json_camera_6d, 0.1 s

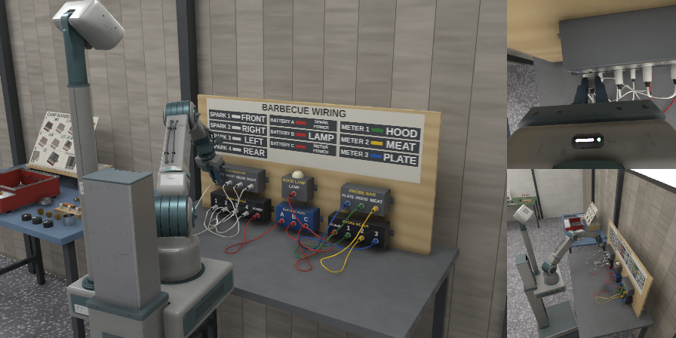R -151 44 2112, 25 77 59, 83 15 -54, 12. Camera 773, -2 -96 -27
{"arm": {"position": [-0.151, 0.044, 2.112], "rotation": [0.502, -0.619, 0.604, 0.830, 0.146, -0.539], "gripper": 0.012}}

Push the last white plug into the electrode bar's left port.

{"arm": {"position": [-0.145, 0.040, 2.122], "rotation": [0.496, -0.634, 0.594, 0.832, 0.150, -0.534], "gripper": 0.000}}
